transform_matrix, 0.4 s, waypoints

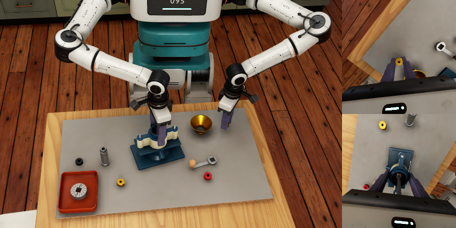R 444 -70 121, 0 0 -100, -95 -30 0, 68. L 344 198 58, 0 0 -100, 85 -53 0, 26. Base. Camera 1342 -95 1254, -66 5 -75, 4 100 3
right matrix: 0.301 -0.954 -0.001 0.444 -0.954 -0.301 -0.004 -0.070 0.003 0.002 -1.000 0.121; gripper: 0.068
left matrix: 0.529 0.848 0.001 0.344 0.848 -0.529 -0.001 0.198 0.000 0.002 -1.000 0.058; gripper: 0.026
base: 0.000 0.000 0.000

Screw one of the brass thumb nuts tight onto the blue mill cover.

right matrix: 0.301 -0.954 -0.001 0.444 -0.954 -0.301 -0.004 -0.070 0.004 0.002 -1.000 0.121; gripper: 0.086
left matrix: 0.529 0.849 0.003 0.343 0.849 -0.529 -0.001 0.198 0.001 0.003 -1.000 0.058; gripper: 0.001
